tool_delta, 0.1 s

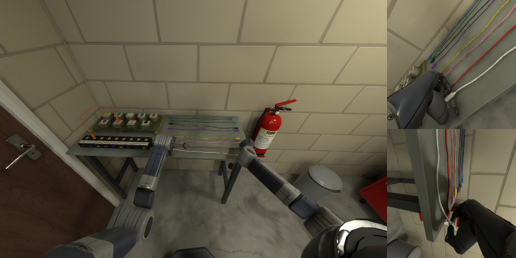R 343 604 488, 74 65 20, -24 -3 97, 1, tips 17 34 106, 19 57 108, 7 44 65, -10 41 58, -21 40 52. L -137 627 518, -14 99 5, -10 4 -99, 10, tips 18 -29 106, 18 -65 107, 6 -43 74, -10 -40 66, -21 -39 60. Base. Camera 625, 0 66 75, 100 0 0

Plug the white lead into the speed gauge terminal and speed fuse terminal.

R500500500500500500499t501502499i500497498m500500500r500500500l500500500 L500501504500500500501t500500500i499499501m500500500r500500499l500500499 B500500500
